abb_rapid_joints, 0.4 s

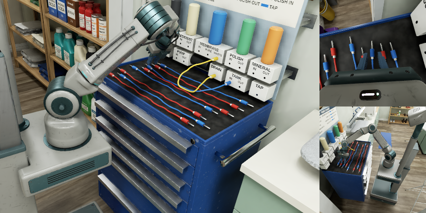R joints 26 46 61 94 -15 48 -59, 582 235 45, 0 50 -87, 100 -2 0, 29. Torso joints 508. Base. Camera -207 -839 588, 54 67 -51, 81 -58 8
MoveAbsJ [26.3,45.7,61.2,94.0,-15.0,47.8,-58.9], vmax, fine, tool0;
g_MoveTo 29.2;
Set_torso [507.9];
Set_base [0.0,0.0,0.0];

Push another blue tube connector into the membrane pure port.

MoveAbsJ [25.1,45.5,61.0,93.5,-14.9,47.8,-58.1], vmax, fine, tool0;
